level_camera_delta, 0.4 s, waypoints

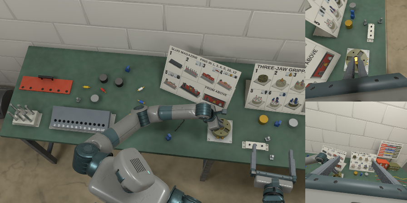R 407 1312 375, 20 31 93, 98 -3 -20, 128. L 284 1727 646, 45 89 6, 13 0 -99, 11. Base. Camera 1846, -5 91 42, 100 5 0

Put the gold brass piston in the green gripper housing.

R501500499500500500500 L500503500500500500489 B500500500
